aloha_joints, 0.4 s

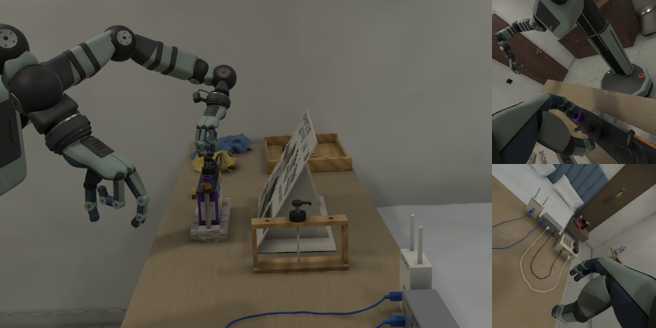R joints 162 62 35 115 68 -1 -34, 472 -361 307, -1 0 -100, 98 -19 -1, 55, tips 12 6 104, 20 73 105, 5 73 106, -8 34 56. L joints 129 44 -5 61 -28 -87 -112, 464 435 206, 0 0 -100, 27 96 0, 47, tips 13 -10 105, 20 -69 105, 6 -69 105, -8 -33 56. Torso joints 751. Base. Camera 760 -1199 603, -12 96 -26, 99 11 -5
[2.244, 0.774, -0.085, 1.068, -0.484, -1.518, -1.963, 0.58, 0.013, -0.010, 0.105, 0.020, -0.069, 0.105, 0.006, -0.069, 0.105, -0.008, -0.033, 0.056, 2.835, 1.075, 0.608, 2.008, 1.182, -0.022, -0.602, 0.68, 0.012, 0.006, 0.104, 0.020, 0.073, 0.105, 0.005, 0.073, 0.106, -0.008, 0.034, 0.056, 0.751, 0.000, 0.000, 0.000]

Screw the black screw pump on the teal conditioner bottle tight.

[2.652, 0.831, -0.330, 1.524, -0.250, -0.880, -1.532, 0.58, 0.013, -0.009, 0.105, 0.020, -0.069, 0.105, 0.006, -0.069, 0.106, -0.008, -0.033, 0.056, 2.833, 1.074, 0.608, 2.006, 1.181, -0.022, -0.603, 0.68, 0.012, 0.006, 0.105, 0.020, 0.073, 0.105, 0.005, 0.072, 0.106, -0.008, 0.034, 0.056, 0.751, 0.000, 0.000, 0.000]
